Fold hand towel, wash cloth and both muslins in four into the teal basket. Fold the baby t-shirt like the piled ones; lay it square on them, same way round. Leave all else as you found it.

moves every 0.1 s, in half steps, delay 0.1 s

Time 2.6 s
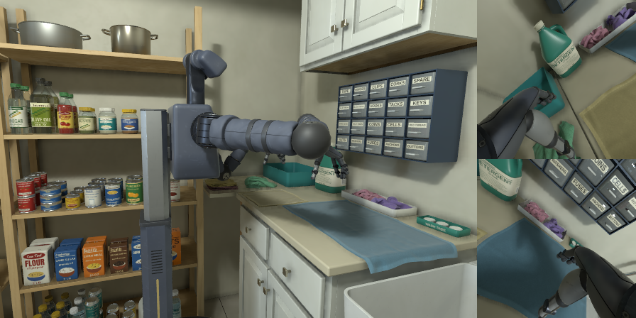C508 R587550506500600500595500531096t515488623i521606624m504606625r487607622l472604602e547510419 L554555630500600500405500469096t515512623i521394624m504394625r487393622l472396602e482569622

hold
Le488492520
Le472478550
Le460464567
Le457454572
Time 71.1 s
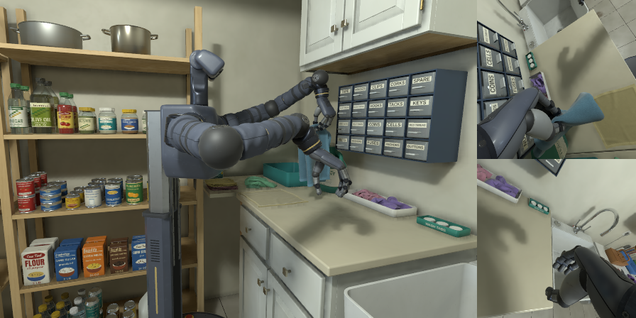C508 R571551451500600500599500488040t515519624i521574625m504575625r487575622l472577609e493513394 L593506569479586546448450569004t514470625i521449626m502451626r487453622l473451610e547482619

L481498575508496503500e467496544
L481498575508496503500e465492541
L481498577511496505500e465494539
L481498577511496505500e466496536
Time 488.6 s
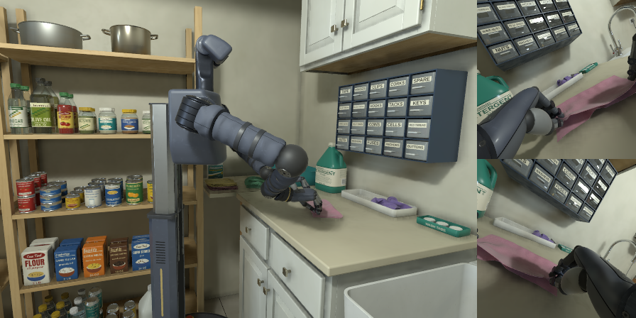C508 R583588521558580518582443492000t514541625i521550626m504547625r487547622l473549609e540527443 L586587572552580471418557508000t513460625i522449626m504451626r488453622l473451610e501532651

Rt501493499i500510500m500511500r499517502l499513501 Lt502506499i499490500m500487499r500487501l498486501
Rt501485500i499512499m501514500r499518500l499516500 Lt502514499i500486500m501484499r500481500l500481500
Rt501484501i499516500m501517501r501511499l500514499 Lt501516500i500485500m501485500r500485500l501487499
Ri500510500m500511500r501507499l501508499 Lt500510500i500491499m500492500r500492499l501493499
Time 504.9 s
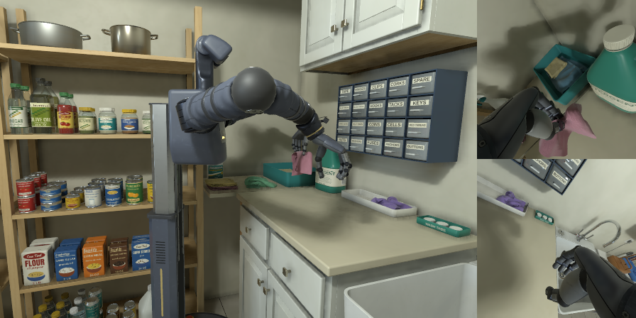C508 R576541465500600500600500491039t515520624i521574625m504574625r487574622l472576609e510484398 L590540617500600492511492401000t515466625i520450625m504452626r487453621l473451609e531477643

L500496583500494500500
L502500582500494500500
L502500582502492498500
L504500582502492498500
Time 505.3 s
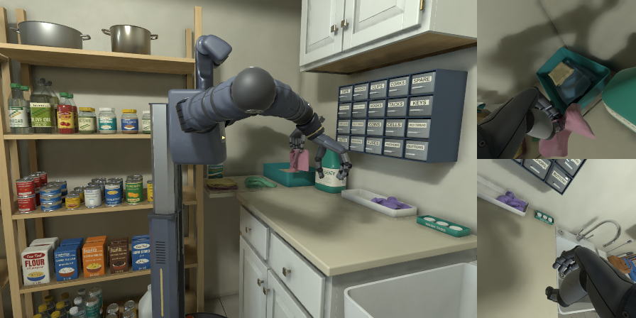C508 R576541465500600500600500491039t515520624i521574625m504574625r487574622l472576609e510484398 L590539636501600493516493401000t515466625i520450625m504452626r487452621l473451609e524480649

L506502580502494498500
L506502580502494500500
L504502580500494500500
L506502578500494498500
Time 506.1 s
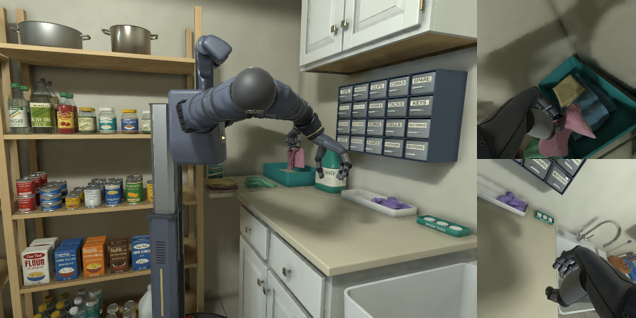C508 R576541465500600500600500491039t515520624i521574625m504574625r487574622l472576609e510484398 L592541670503600493525493403000t515466625i520450625m504452626r487452621l473451609e517483654

L498512567502496500500
L498516565502496498500
L497520559500496498500
L495522555
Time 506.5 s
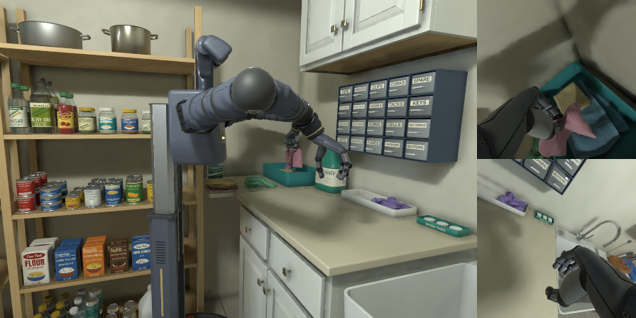C508 R576541465500600500600500491039t515520624i521574625m504574625r487574622l472576609e510484398 L592543684504600494528493404000t515466625i520450625m504452626r487452621l473451609e517485654

L497520553502498498500
L496520551502496498500
L496518545
L499512526
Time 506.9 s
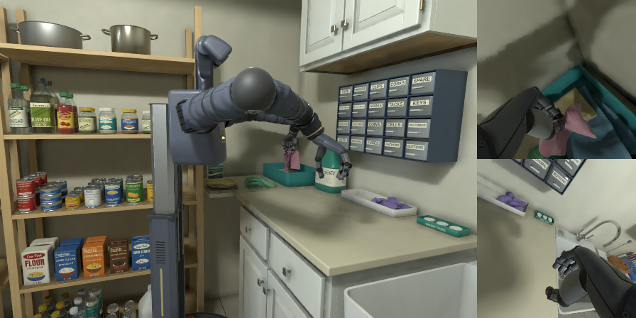C508 R576541465500600500600500491039t515520624i521574625m504574625r487574622l472576609e510484398 L591548695505600494530493405000t515466625i520450625m504452626r487452621l473451609e518487654

hold
hold
L498498498
hold
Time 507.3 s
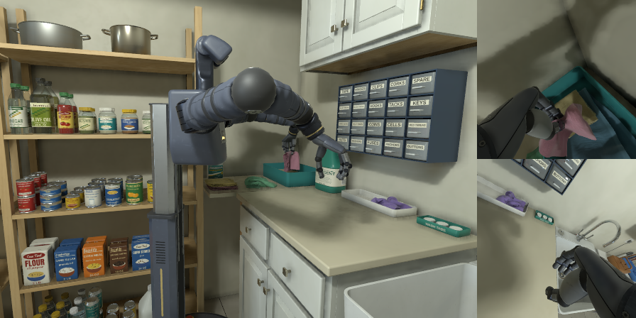C508 R576541465500600500600500491039t515520624i521574625m504574625r487574622l472576609e510484398 L591549697505600494530493405000t515466625i520450625m504452626r487453621l473451609e519488653

hold
hold
hold
hold
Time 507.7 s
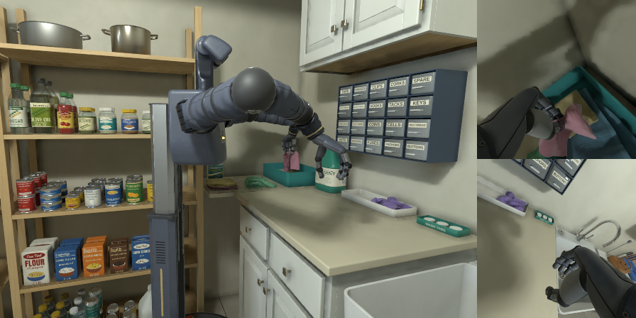C508 R576541465500600500600500491039t515520624i521574625m504574625r487574622l472576609e510484398 L591549698505600494530493405000t515466625i520450625m504452626r487453621l473451609e519488653

hold
hold
hold
hold
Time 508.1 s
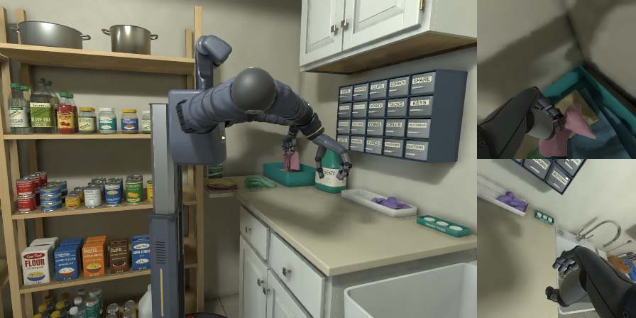C508 R576541465500600500600500491039t515520624i521574625m504574625r487574622l472576609e510484398 L591549697505600494530493405000t515466625i520450625m504452626r487453621l473451609e519488653

hold
hold
hold
hold
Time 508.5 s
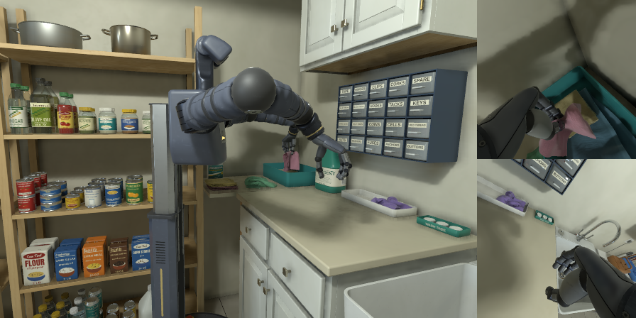C508 R576541465500600500600500491039t515520624i521574625m504574625r487574622l472576609e510484398 L591549697505600494530493405000t515466625i520450625m504452626r487453621l473451609e519488653

hold
hold
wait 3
L506502481
L512506464e505490495
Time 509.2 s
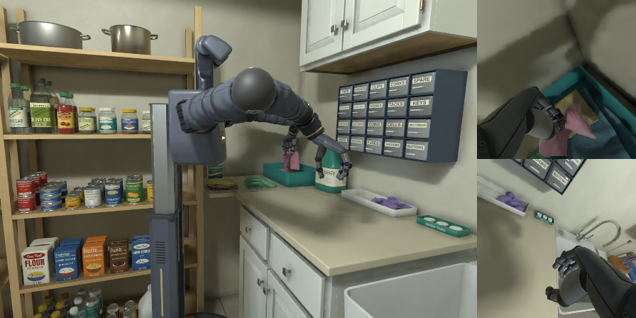C508 R576541465500600500600500491039t515520624i521574625m504574625r487574622l472576609e510484398 L591549697505600494530493405000t515466625i520450625m504452626r487452621l473451609e519488653

L513508458502500500500
L513508462
L510512468
L507512475
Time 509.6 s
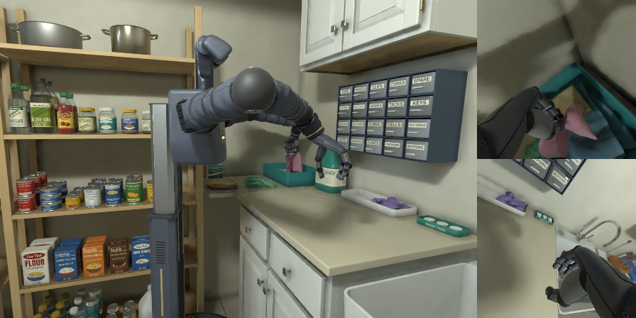C508 R576541465500600500600500491039t515520624i521574625m504574625r487574622l472576609e510484398 L593551690505600495530494405000t515466625i520450625m504452626r487453621l473451609e520487652

L506512483
L503512490502500500500
L500514500
L496516513
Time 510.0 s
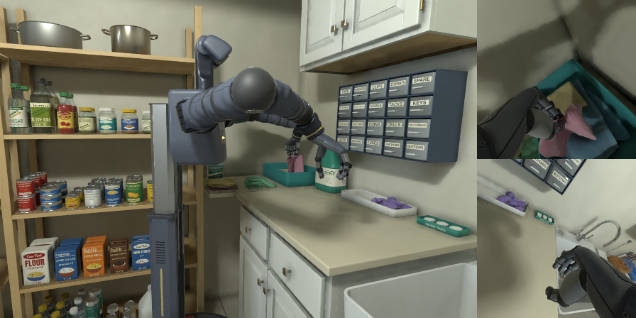C508 R576541465500600500600500491039t515520624i521574625m504574625r487574622l472576609e510484398 L595554686505600496530495405000t515466625i520450625m504452626r487453621l473451609e521487652

L491516527
L487518540
L485518542
L487516540
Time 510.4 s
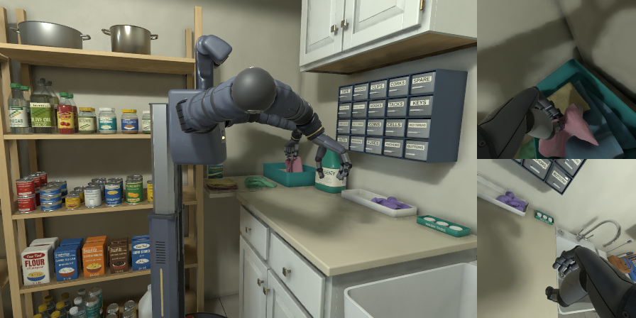C508 R576541465500600500600500491039t515520624i521574625m504574625r487574622l472576609e510484398 L593557691505600496530495405000t515466625i520450625m504452626r487453621l473451609e521489652

L488514536502500498500
L488512536503500496500
L487512538
L485514538502500498500
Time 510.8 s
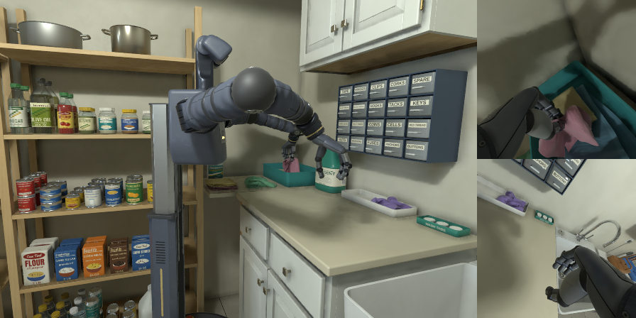C508 R576541465500600500600500491039t515520624i521574625m504574625r487574622l472576609e510484398 L591561699507600497530495405000t515466625i520450625m504452626r487453621l473451609e520491653

L487514538502500498500
L488514536504500498500
L490514533503500496500
L488514532
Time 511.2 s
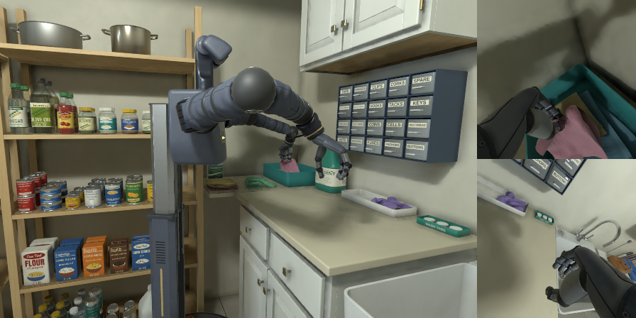C508 R576541465500600500600500491039t515520624i521574625m504574625r487574622l472576609e510484398 L588564707508600499530496405000t515466625i520450625m504452626r487453621l473451609e519493653

L490516530502500498500
L490518530504500498500
L492518529504500498500
L491520527504498498500
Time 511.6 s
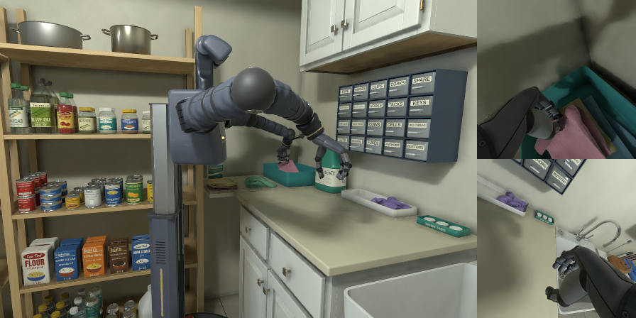C508 R576541465500600500600500491039t515520624i521574625m504574625r487574622l472576609e510484398 L585567714510599500530497405000t515466625i520450625m504452626r487453621l473451609e519496653

L491522523
L491520523504500498500
L493520523
L493520521502500498500
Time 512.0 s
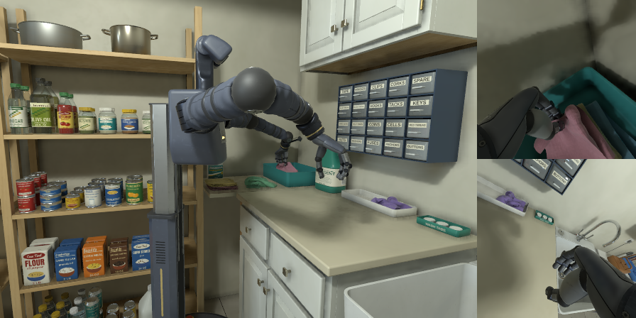C508 R576541465500600500600500491039t515520624i521574625m504574625r487574622l472576609e510484398 L584572720512599503531499405000t515466625i520450625m504452626r487452621l473451609e521499652

L494520517502500498500
L494516515504500498500
L495508511
L499502504
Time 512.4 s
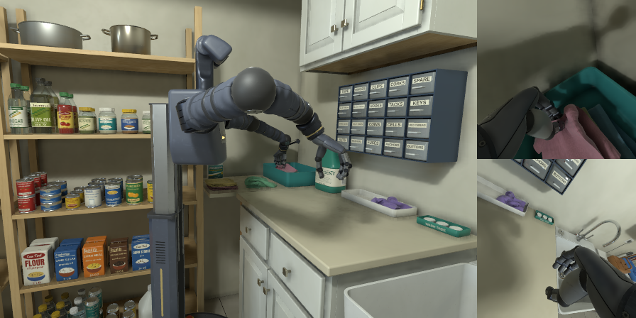C508 R576541465500600500600500491039t515520624i521574625m504574625r487574622l472576609e510484398 L582576724513599504530500405000t515466625i520450625m504452626r487452621l473451609e522502651

hold
hold
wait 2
Lt501485495i500507498m500503498r500499500l499498500
Lt501495498i501496500m500494499r500492501l499494500
